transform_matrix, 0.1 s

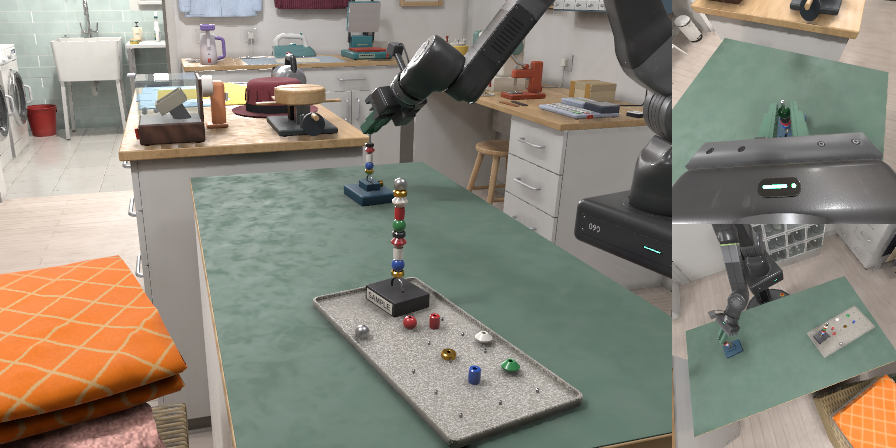R 481 -399 156, 15 -76 -63, -98 -19 0, 17. Base. Camera 1128 736 407, -42 -84 -34, -89 45 0
matrix: 0.123 -0.981 0.150 0.481 -0.618 -0.194 -0.762 -0.399 0.776 0.000 -0.630 0.156; gripper: 0.017
base: 0.000 0.000 0.000

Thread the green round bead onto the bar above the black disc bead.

matrix: 0.123 -0.981 0.152 0.481 -0.619 -0.195 -0.761 -0.400 0.776 -0.001 -0.631 0.140; gripper: 0.000
